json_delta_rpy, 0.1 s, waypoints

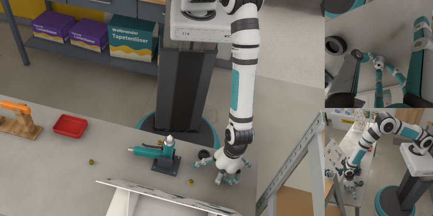R 604 109 823, 0 0 -100, 100 6 0, 39, tips 0 -27 147, 106 -34 135, 16 22 146, -16 22 147, -106 -34 135. Base. Camera 1163 -165 1779, -68 3 -73, -1 100 6

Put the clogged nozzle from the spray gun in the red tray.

{"arm": {"position": {"x": -4.5, "y": -20.1, "z": 66.5}, "rotation": {"roll": -0.1, "pitch": -0.1, "yaw": -5.1}, "grip": 0.21, "thumb": {"thumb_x": 0.0, "thumb_y": 2.6, "thumb_z": 0.0}, "index": {"index_x": 5.9, "index_y": -2.3, "index_z": -5.6}, "middle": {"middle_x": -1.9, "middle_y": -2.4, "middle_z": -0.2}, "ring": {"ring_x": 1.8, "ring_y": -2.5, "ring_z": -0.2}, "little": {"little_x": -6.4, "little_y": -2.5, "little_z": -5.9}}, "base": {"forward": -0.1, "left": 0.3, "turn_left": 0.0}}
